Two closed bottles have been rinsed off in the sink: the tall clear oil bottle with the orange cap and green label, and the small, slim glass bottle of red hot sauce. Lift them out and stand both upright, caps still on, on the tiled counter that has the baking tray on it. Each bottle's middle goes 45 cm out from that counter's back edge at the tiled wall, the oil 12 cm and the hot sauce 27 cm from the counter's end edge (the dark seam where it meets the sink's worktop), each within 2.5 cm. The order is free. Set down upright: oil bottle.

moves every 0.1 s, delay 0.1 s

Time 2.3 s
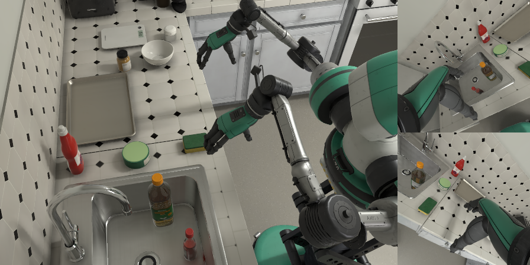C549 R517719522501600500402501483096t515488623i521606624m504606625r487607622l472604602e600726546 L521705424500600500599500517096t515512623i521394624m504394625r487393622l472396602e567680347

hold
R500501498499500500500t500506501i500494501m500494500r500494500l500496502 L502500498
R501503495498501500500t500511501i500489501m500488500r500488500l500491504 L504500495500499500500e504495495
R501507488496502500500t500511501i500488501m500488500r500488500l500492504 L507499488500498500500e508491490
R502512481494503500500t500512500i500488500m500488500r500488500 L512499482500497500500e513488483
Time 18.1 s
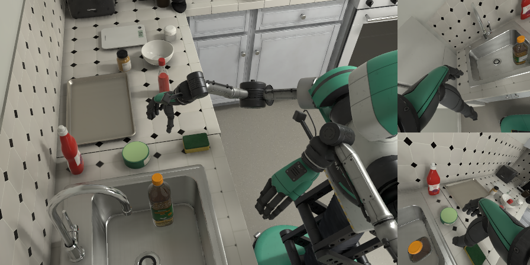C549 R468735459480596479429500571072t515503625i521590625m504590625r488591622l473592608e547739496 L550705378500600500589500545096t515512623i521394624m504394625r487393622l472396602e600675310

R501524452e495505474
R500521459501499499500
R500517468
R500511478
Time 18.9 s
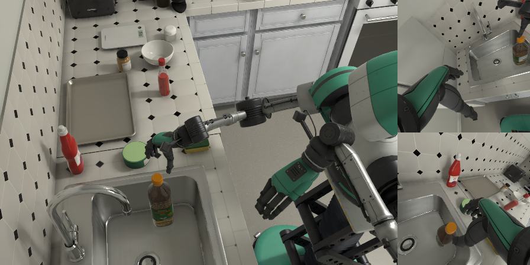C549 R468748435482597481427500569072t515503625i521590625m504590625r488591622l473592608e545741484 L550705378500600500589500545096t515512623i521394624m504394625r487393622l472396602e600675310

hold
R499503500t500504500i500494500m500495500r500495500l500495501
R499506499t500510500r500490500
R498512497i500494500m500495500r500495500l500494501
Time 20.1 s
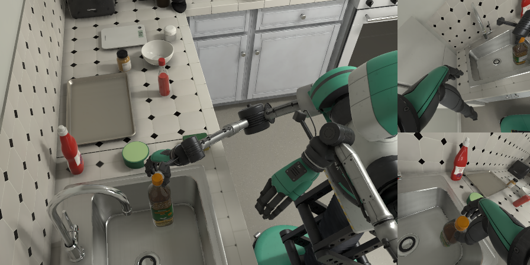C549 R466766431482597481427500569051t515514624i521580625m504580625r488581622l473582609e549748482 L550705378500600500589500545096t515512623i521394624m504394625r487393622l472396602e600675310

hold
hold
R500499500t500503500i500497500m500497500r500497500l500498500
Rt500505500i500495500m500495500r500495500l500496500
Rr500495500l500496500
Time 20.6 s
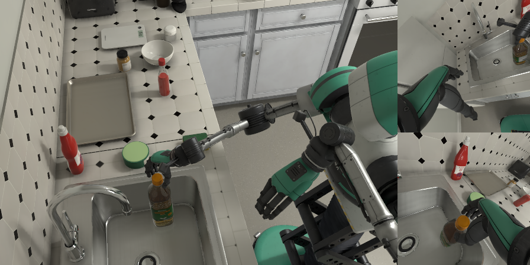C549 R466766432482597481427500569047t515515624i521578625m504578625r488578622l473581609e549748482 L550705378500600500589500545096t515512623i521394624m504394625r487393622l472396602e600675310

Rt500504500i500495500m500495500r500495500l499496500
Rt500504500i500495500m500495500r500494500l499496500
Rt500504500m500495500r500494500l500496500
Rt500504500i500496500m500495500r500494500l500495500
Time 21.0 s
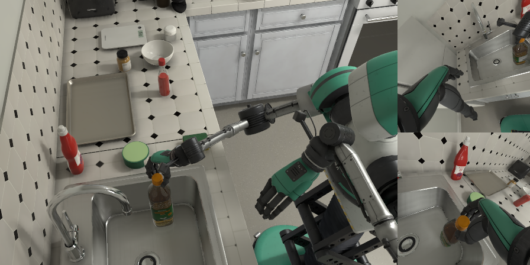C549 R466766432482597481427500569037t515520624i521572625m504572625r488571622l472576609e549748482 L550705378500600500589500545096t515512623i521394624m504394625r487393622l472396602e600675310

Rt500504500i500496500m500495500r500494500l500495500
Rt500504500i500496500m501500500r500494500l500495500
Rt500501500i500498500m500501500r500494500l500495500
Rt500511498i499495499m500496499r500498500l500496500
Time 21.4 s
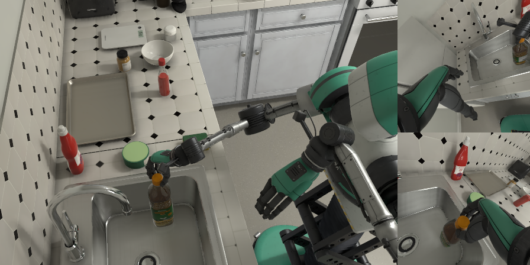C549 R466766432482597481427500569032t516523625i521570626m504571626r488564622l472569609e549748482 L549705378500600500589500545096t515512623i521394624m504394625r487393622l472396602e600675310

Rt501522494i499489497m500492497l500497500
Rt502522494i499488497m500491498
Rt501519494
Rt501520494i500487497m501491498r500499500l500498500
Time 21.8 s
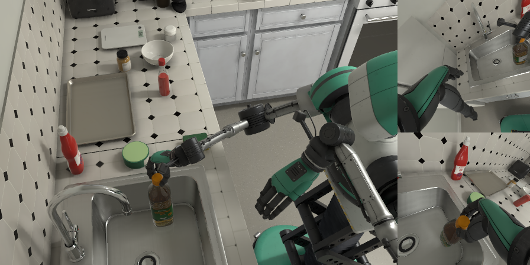C549 R466766431482597481427500569029t516526624i521569625m503570626r488564622l472567609e549748482 L550705378500600500589500545096t515512623i521394624m504394625r487393622l472396602e600675310

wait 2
R500498500
R500495500
R501491499
R503485498t502523492i499486496m500490496e496493500
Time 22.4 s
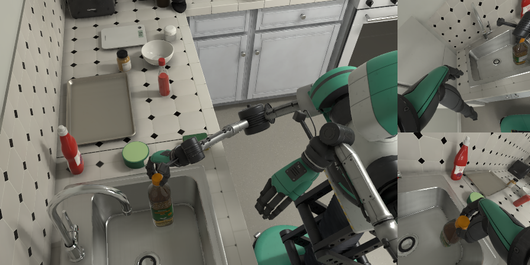C549 R466766432482597482427500569029t515525624i522569625m504570626r488563622l472565609e548748481 L549705378500600500589500545096t515512623i521394624m504394625r487393622l472396602e600675310

R505477497t503526492i499485496m500489496e495490500
R507471498t504529490i499483495m500488496
R508462498
R507457499t505531489i499481494m501486495r500498500l500498500
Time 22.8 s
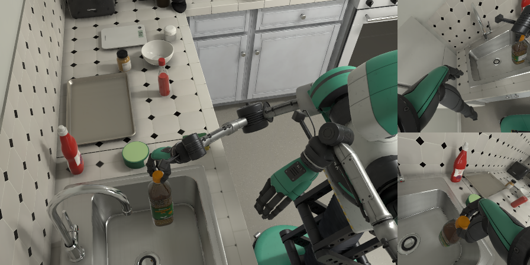C549 R467758430482597481427500569028t514526624i522569626m503570626r488563622l472565609e546744481 L549705378500600500589500545096t515512623i521394624m504394625r487393622l472396602e600675310

R507452500
R507449501
R507445502
R506444504500501500500e488463503
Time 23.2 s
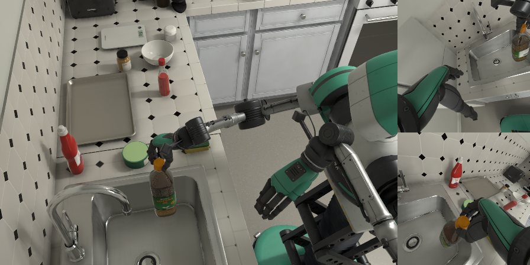C549 R470738430482597481427500569028t515526624i522568626m504569626r488561622l472563609e542735478 L549705378500600500589500545096t515512623i521394624m504394625r487393622l472396602e600675310

R504447510e488451518
R502450518e492448526
R501456525e498458527
R501463530499501500500e501467525
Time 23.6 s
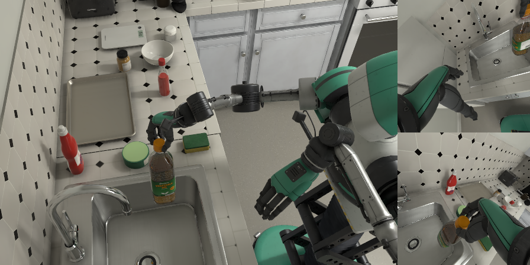C549 R471717435482597482428500569028t515525624i522568626m504569626r488561622l472563609e539716487 L549705378500600500589500545096t515512623i521394624m504394625r487393622l472396602e600675310

R501471535e504479526
R501476540500501500500e506484528
R501483545500501500500e510486535
R501489551500502500500e513491538
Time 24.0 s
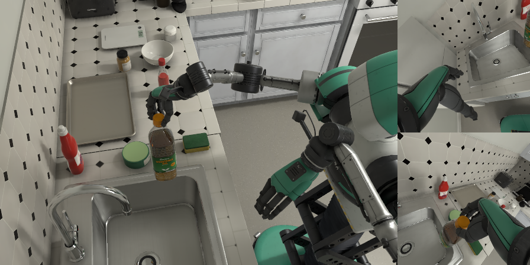C549 R470707451482597482429500570028t515525624i522568626m504569626r488561622l472563609e542708499 L549705378500600500589500545096t515512623i521394624m504394625r487393622l472396602e600675310

R501494555e515498537
R501495557500501500500
R501496557500502500500
R501497556
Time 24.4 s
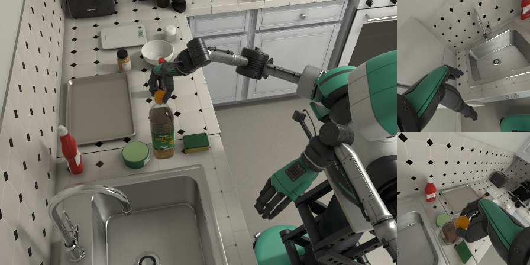C549 R470706474481597482431500572028t515525624i522568626m504569626r488561622l472563609e549709514 L549705378500600500589500545096t515512623i521394624m504394625r487393622l472396602e600675310

R501497556500502500500
R500497556
R500498554500502500500
R501500550e519499521
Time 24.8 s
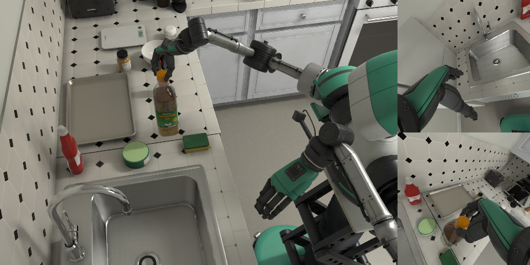C549 R470706498481597482432501574028t515525624i522568626m504569626r488561622l472563609e557710525 L549705378500600500589500545096t515512623i521394624m504394625r487393622l472396602e600675310

R501503543501501501500
R501506537501501501500
R501510530
R502512524500501500500
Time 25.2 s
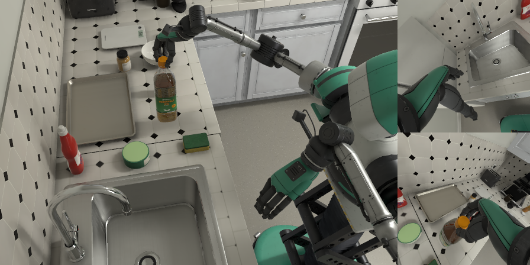C549 R470710516481597483433500575028t515525624i522568626m504569626r488561622l472563609e564711531 L549705378500600500589500545096t515512623i521394624m504394625r487393622l472396602e600675310

R502514516
R501515510
R501515505
R501513501
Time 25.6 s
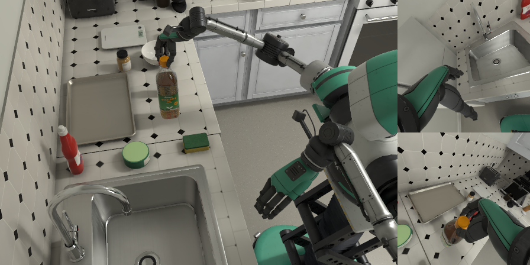C549 R470717523481597483434500575028t515525624i522568626m504569626r488561622l472563609e568713535 L549705378500600500589500545096t515512623i521394624m504394625r487393622l472396602e600675310

R502510499
R502508499
R502504500
R501501500
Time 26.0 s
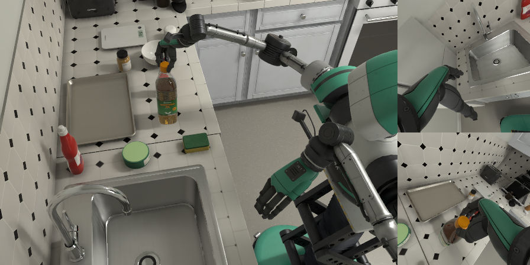C549 R470723523481597483434500575028t515525624i522568626m504569626r488561622l472563609e570714536 L549705378500600500589500545096t515512623i521394624m504394625r487393622l472396602e600675310

hold
hold
hold
R501501500t503524493i498486496m501490497
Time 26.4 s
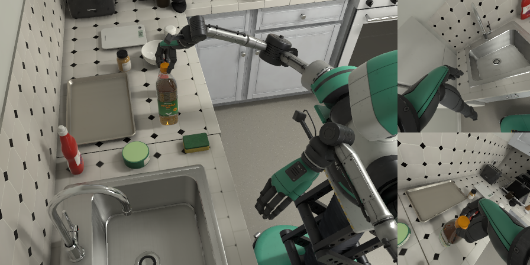C549 R470723523481597483434500575028t516525624i522568626m504569626r488561622l472563609e570714536 L549705378500600500589500545096t515512623i521394624m504394625r487393622l472396602e600675310

Rt501508498i499495499m500496499
Rt500499500i500501500m500501500r500501500l500501500
Rt500499500i501501500m500501500r500502500l500502500
Rt500499500i501502500m500502500r500503500l500503500
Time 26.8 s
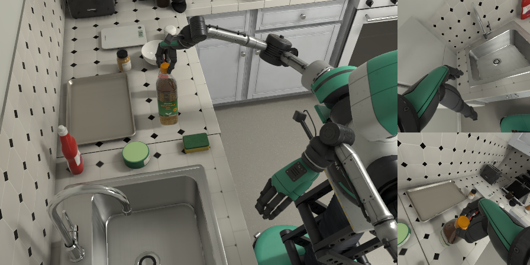C549 R471723523481597483434500575031t516523625i522570626m504570626r488561622l472563609e570715536 L550705378500600500589500545096t515512623i521394624m504394625r487393622l472396602e600675310

Rt500499500i500502500m500503500r500503500l500503500
Rt499494500i500506500m500505500r500507500l500507500
Rt499489499i499512499m500510499r500514500l500513500
Rt499488499m500509499r500512500l500513500
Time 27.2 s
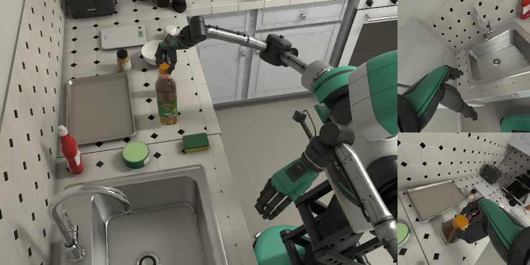C549 R471724523481597483434500575039t516520625i522574626m504574626r488567622l472569609e570715536 L549705378500600500589500545096t515512623i521394624m504394625r487393622l472396602e600675310

Rt499494500i499505500r500512500l500510500
Rm500502500l500507500
hold
Rt500499500i500501500m500502500r500504500l500504500
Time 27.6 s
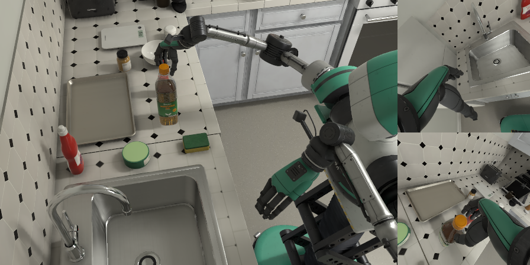C549 R471724523481597483434500575055t515511624i521582626m504582625r488581622l472583610e570715536 L550705378500600500589500545096t515512623i521394624m504394625r487393622l472396602e600675310

R501496500t500493500i500507500m500507500r500508500l500507499
R502491501t500488500i500513500m500512500r500513500l500509498
R504483502
R506476503
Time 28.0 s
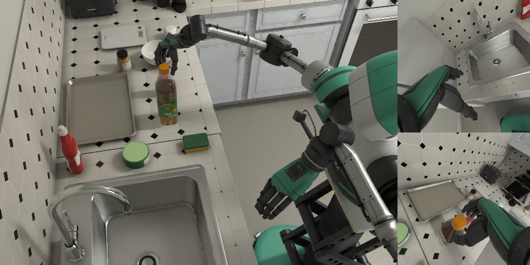C549 R471721523481597483434500575072t515503625i522591626m504590625r488591622l472591608e569714536 L550705378500600500589500545096t515512623i521394624m504394625r487393622l472396602e600675310

R511471503l500502499
R516471500
R523475496
R529481494
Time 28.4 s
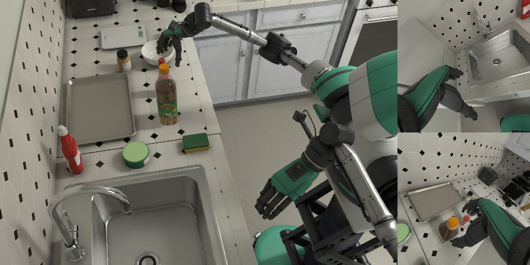C549 R476710523481597483434500575080t515499624i521594626m504594625r488595622l472594607e570711536 L549705378500600500589500545096t515512623i521394624m504394625r487393622l472396602e600675310

R529488492l500500501
R526493492
R519496493
R512497496l500501500
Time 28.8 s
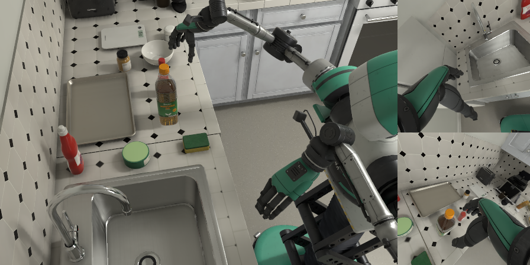C549 R488705520480597483434499575080t515499624i521594626m504594625r488595622l472594607e576710540 L550705378500600500589500545096t515512623i521394624m504394625r487393622l472396602e600675310

R505498498
R502500499
hold
R500500500
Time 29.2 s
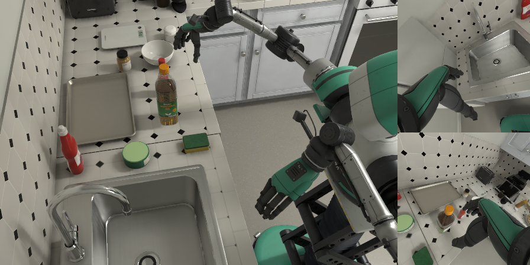C549 R490705519481597483434500575080t515499624i521594626m504594625r488595622l472595607e576710540 L549705378500600500589500545096t515512623i521394624m504394625r487393622l472396602e600675310

hold
hold
hold
hold
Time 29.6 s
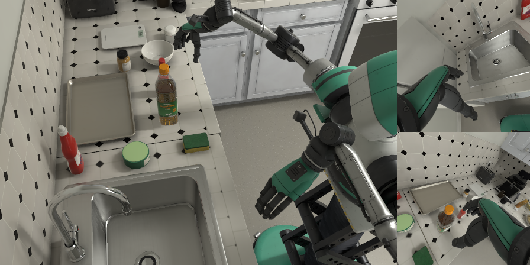C549 R490705519481597483434500575080t515499624i521594626m504594625r488595622l472595607e576710540 L550705378500600500589500545096t515512623i521394624m504394625r487393622l472396602e600675310

hold
hold
hold
hold
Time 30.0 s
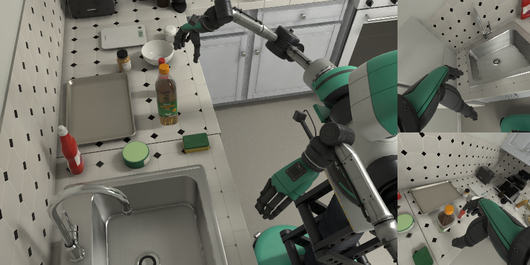C549 R490705519481597483434500575080t515499624i521594626m504594625r488595622l472595607e576710540 L550705378500600500589500545096t515512623i521394624m504394625r487393622l472396602e600675310

done
